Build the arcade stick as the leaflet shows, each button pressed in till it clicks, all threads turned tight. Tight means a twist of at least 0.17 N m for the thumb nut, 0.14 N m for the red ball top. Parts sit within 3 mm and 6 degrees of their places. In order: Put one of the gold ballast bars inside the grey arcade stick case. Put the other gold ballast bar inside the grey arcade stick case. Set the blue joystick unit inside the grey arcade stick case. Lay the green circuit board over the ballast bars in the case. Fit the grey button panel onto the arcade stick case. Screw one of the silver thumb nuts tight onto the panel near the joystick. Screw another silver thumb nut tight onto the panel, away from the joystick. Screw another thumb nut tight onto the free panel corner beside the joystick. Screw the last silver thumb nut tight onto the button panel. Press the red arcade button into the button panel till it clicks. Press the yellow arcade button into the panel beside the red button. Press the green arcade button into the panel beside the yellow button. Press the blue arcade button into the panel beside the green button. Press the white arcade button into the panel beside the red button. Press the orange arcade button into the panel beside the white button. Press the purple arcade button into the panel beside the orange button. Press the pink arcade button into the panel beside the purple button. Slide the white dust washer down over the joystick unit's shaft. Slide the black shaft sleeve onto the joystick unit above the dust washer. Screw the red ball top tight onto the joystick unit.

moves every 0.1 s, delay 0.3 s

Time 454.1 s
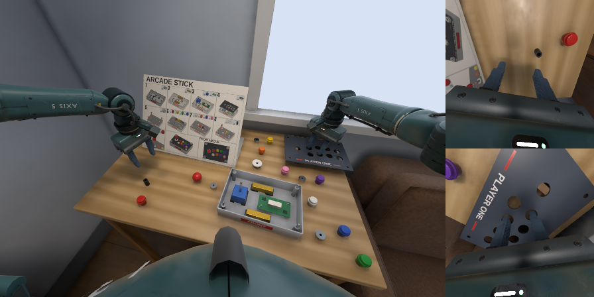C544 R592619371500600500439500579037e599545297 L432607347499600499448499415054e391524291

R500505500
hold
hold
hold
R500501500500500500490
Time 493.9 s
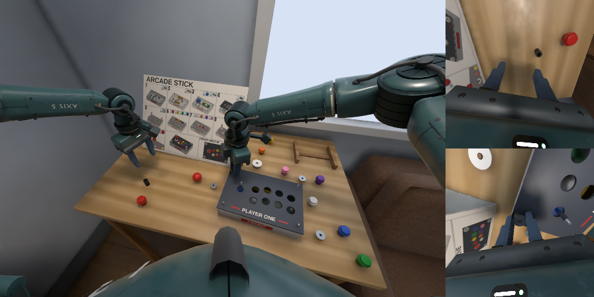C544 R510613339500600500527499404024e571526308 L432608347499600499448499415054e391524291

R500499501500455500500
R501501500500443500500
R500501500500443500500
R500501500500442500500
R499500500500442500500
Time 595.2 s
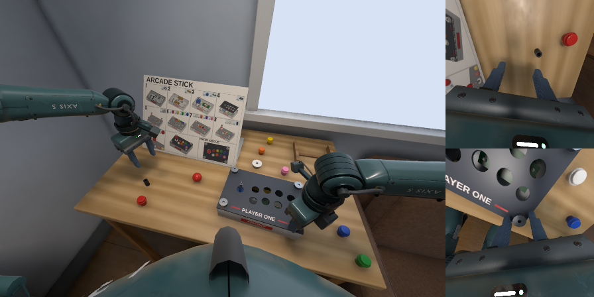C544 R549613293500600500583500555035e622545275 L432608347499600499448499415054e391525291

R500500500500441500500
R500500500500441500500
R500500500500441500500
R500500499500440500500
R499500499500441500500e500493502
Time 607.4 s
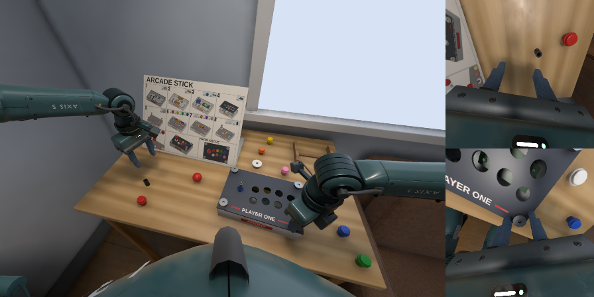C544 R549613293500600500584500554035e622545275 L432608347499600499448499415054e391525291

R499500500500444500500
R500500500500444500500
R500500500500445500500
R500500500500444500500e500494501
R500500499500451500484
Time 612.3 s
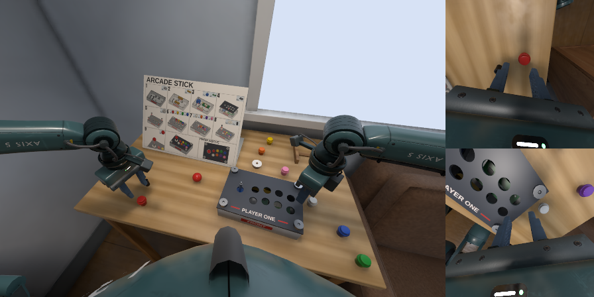C544 R557604313500600499568501573033e622541275 L434612319500600500449500414040e378529277

R521506540501476499500
R514506526501483499500
R508504515501487500500
R504502506501492500500
R501500502
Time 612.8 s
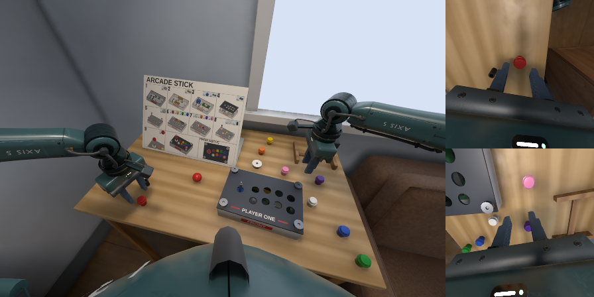C544 R569607340500600499513501599033e617540282 L434614317499600499450499413040e378531277

hold
hold
L500508500
L500516500
L500519499
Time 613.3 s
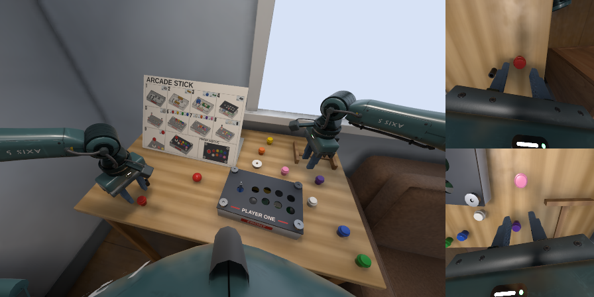C544 R571607344500600500501500600033e616541283 L434614317500600499450499413040e378531277

L501515500501500500475
L500510500
hold
L500501500
hold
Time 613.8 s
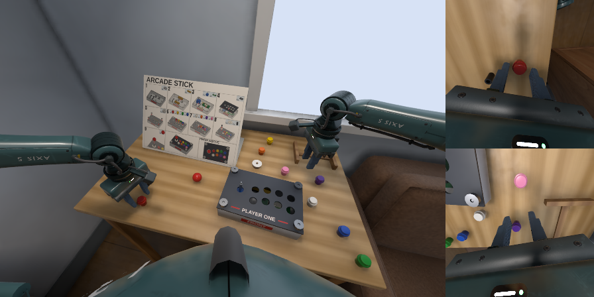C544 R571607344500600500501500600033e616541283 L434621317499600499450499414036e379533279

hold
L500494500500500500493
L500487500
L503474501
L508463501500501500504
L519459502499503500500
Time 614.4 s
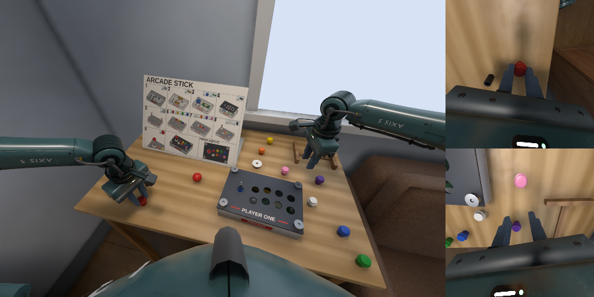C544 R571607344500600500501500600033e616541283 L434621317499600500450499414021e379534279

L532461503499504500500e516480518
L547468505500505500500e528479531
L557476506500505500500e538480538
R500500500 L563482506500502500500
L564485505500498500500
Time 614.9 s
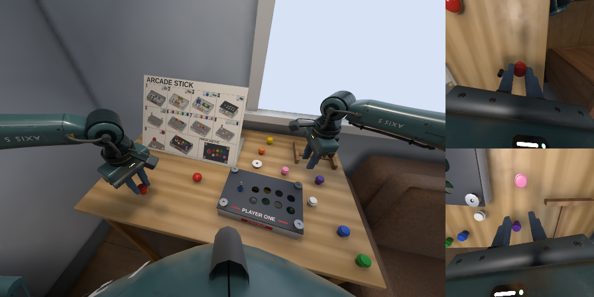C544 R571607344500600500501500600033e616541283 L442604318500600499447499415022e381527281

L565486504500493500500
L564488504500490499500
L564490503500490499500
L565493502500492499500e560494520
L566497502
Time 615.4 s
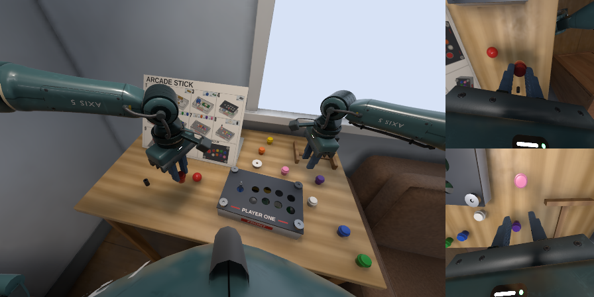C544 R571607343500600500501500600033e616541283 L470594321498600500446499416022e405519300

L564502502501500500500
L560510501501504500500
L554519500500506499500
L540529500500506499500
L524534501
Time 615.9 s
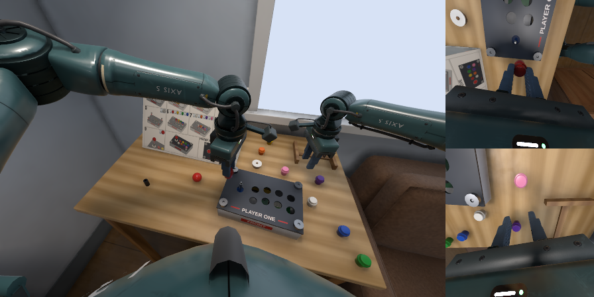C544 R571607344500600500501500600033e616541283 L503591323499600500457499410022e436518310

L511531502501502500500
L504521501
L501511500
hold
L499500501
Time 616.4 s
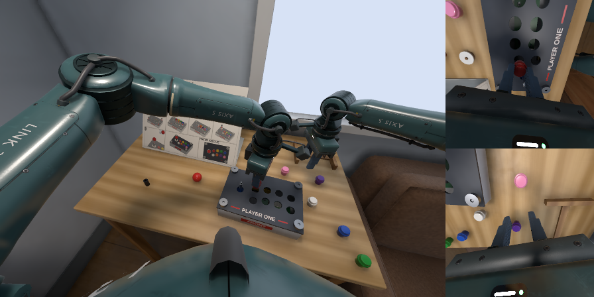C544 R571607343500600500501500600033e616541283 L525604323498600500451499413022e455528311

hold
hold
hold
L500500500
L500502500
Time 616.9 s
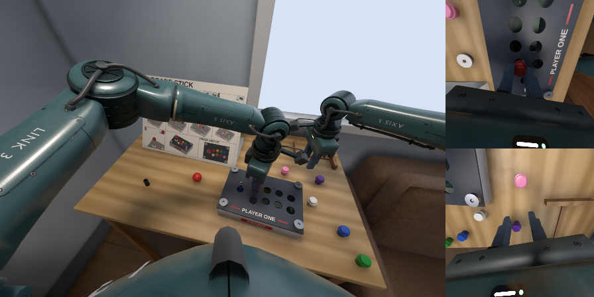C544 R571607343500600500501500600033e616541283 L525607323499600501450500413022e455529311

L501506500
L501510500
L500512500
L500513500
L500512500
L500511500
L500512500
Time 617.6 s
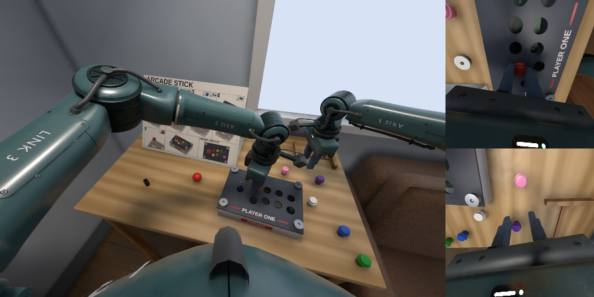C544 R571607343500600500501500600033e616541283 L525611323498600501450500413022e456531311

L500514500
L500511500
L499506500
L499502500
L500500500
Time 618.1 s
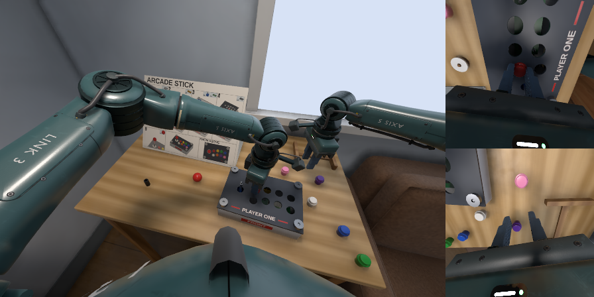C543 R571607344500600500501500600033e616541284 L525613323499600501450500413022e457533312

L500499500
hold
hold
hold
L500504500
L500509500
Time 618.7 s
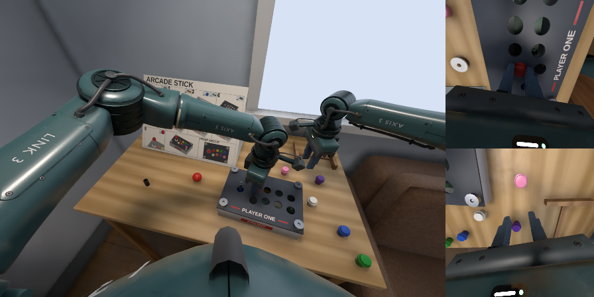C544 R571607343500600500501500600033e616541283 L525613323498600500450500413022e456533311

L500512500
L500516500
hold
hold
L500511500
L500506500
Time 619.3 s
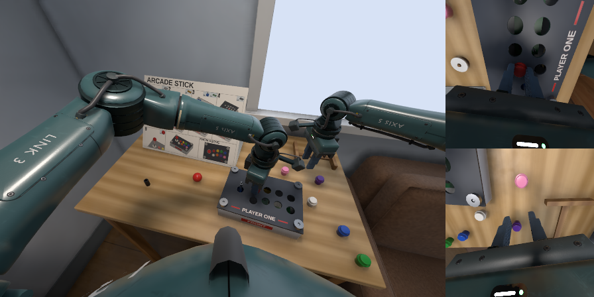C543 R571607344500600501501499600033e616541284 L525613323499600501450500413022e457533312

L500502500
L500499500
L500498500
hold
hold
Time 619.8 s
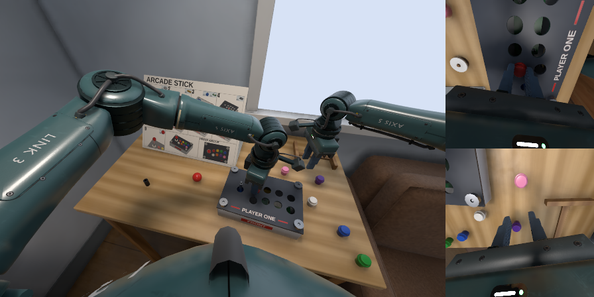C544 R571607344500600500501500600033e616541283 L525613323498600501450500413022e456533312

L500500500
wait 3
L500500500500500500510
L500500500500500500505
hold
hold
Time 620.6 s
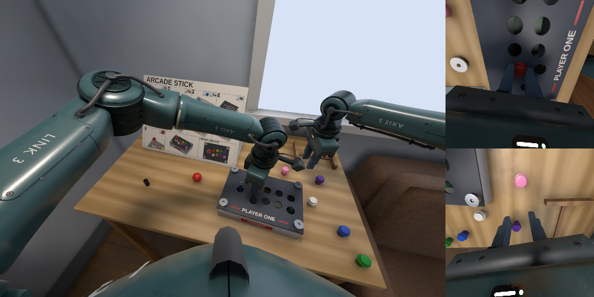C544 R571607343500600500501500600033e616541283 L525613323499600501450500413022e456533311

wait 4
R497501508502494498500 L500490500
R493502517504487496500 L499479500
R487503532506481493500 L494471501500502500500
R482504545506477492507 L486471501499504500500
R478505554507472489500 L470473502500507500500
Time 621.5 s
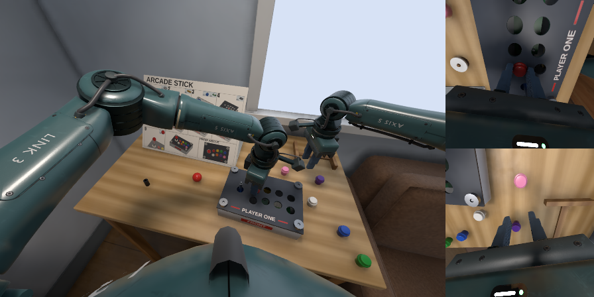C544 R571607344501600501498499600033e615541284 L525612323498600501450500413027e456532312

R476506557507468487500 L454478503500508500500
R476505557506469486500 L443488504500508500500
R477503556505472486500 L440498506499506500500
R480503549505478488500 L439507507
R483503541505483490500 L439513508500502500500e448502487
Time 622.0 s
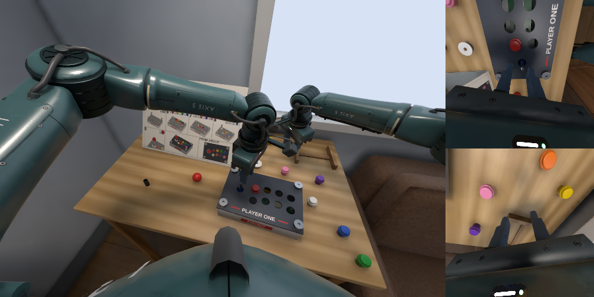C544 R561610367513598515455492589040e598542298 L514598323499600501443500418027e443524311

R490506527504488492500 L440516508500503500500
R495507515502491494500 L440515508500505500500
R499506506501495496500 L439513506499507501500
L440511505500510501500
L448509504500511500500
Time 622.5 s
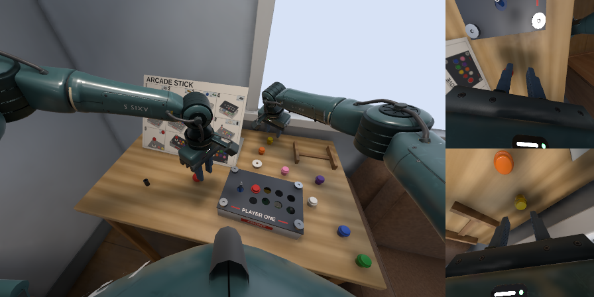C544 R552612390524593529425499566040e573545308 L483601327500600500437500422027e414524306

R500500500 L456507503500510500500e470502477
L469505502500508501500
L480503502500506501500
L491501501500504500500
L497501501
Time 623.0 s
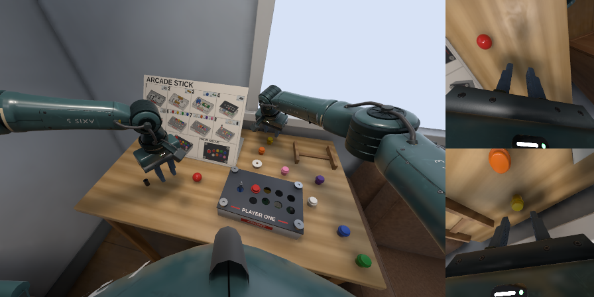C544 R551613391526591531422501563040e570546308 L454607329500600499425500433027e393528294

L500500500
hold
R501502500
R502509501
R503516501500501500500
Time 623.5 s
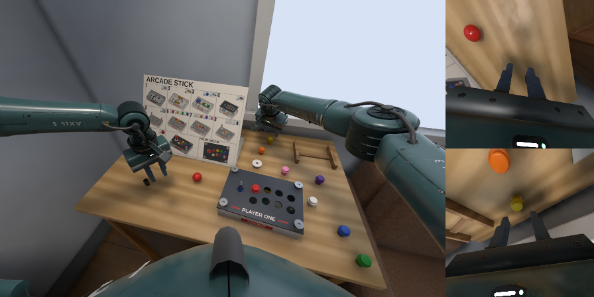C544 R551613391526591531422501563040e570546308 L449607329500600499421499438027e390528291

R502518500
R501516500500500500475
R500510500
R500504500
R500501500
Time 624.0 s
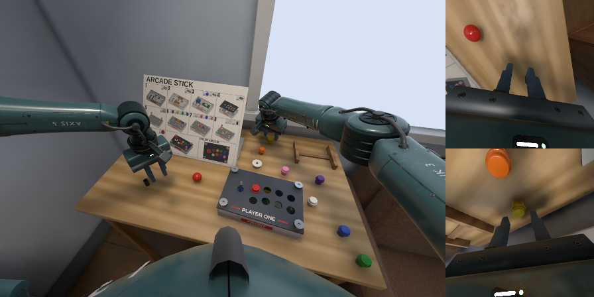C544 R552618392526591531423501563040e569549308 L449607329500600500421499438027e390528291

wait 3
R500501500500500500493
R500501500500500500504
hold
hold
R500495500
R500488498
R497480490
R494476478
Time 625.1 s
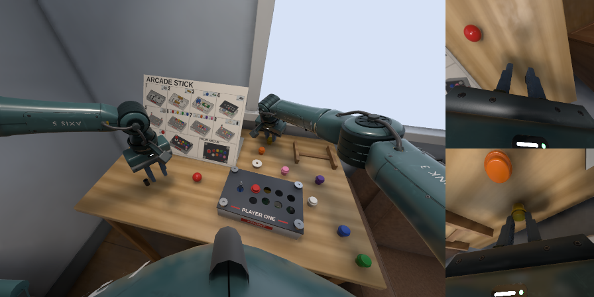C544 R552621392526591531422501563022e568551308 L449607329500600500421499438027e390528291

R491476464
R489478453
R487481445
R485483440
R484486437
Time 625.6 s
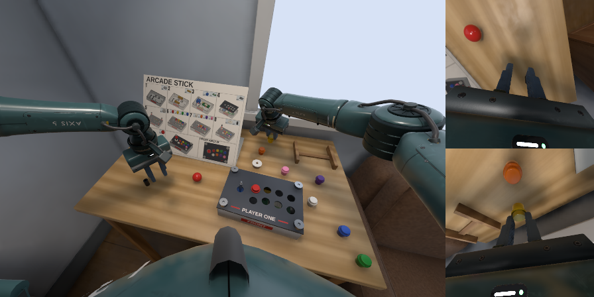C544 R550611383526591532422500563022e579543306 L449607329500600500421499438027e390528291

R483489435e517487491
R483493435
R484498436
R485502441
R487506449
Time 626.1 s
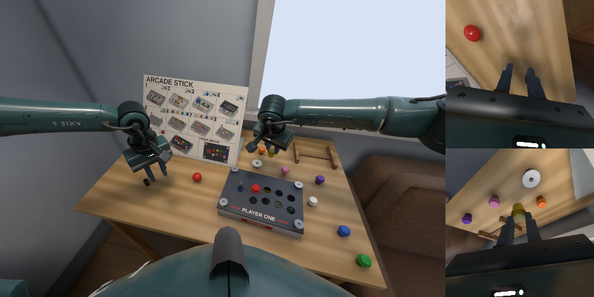C544 R544603355526591532422500563022e594535301 L449607329500600499421499438027e390528291

R490509462
R494512478
R497510490
hold
hold
